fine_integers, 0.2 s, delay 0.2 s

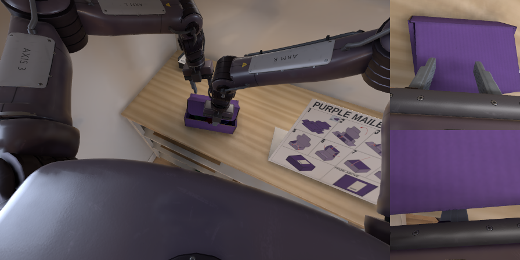R 452 15 88, 1 0 -100, 6 -100 0, 0. L 555 99 166, -3 -26 -96, 7 -96 26, 60. Base. Camera 116 19 630, 45 12 -88, 26 -97 0
45195,1519,8823,-31385,-915,-104,0,55532,9918,16597,28741,982,-562,6033,0,0,0

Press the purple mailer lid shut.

45222,1469,8452,-31390,-918,-22,0,53928,9771,14491,28728,978,-631,6034,7,-20,0
